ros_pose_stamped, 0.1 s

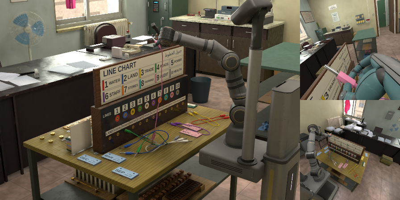R 481 110 543, 85 -12 -51, -13 -99 0, 2, tips 14 29 89, 15 49 91, 5 37 53. Base. Camera -736 1706 942, 59 -74 -32, -79 -62 -1
pose: {position: {x: 0.4809, y: 0.1095, z: 0.5432}, orientation: {x: 0.868, y: -0.058, z: 0.492, w: 0.034}}
gripper: {position: 0.0018}
thumb: {thumb_x: 0.0145, thumb_y: 0.0288, thumb_z: 0.0894}
index: {index_x: 0.0153, index_y: 0.0489, index_z: 0.0911}
middle: {middle_x: 0.0051, middle_y: 0.0374, middle_z: 0.0528}
base: {forward: 0.0000, left: 0.0000, turn_left: 0.000}

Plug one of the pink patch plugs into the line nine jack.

pose: {position: {x: 0.4797, y: 0.1036, z: 0.5542}, orientation: {x: 0.865, y: -0.056, z: 0.497, w: 0.031}}
gripper: {position: 0.0000}
thumb: {thumb_x: 0.0185, thumb_y: 0.0527, thumb_z: 0.0733}
index: {index_x: 0.0213, index_y: 0.0249, index_z: 0.0705}
middle: {middle_x: 0.0051, middle_y: 0.0374, middle_z: 0.0527}
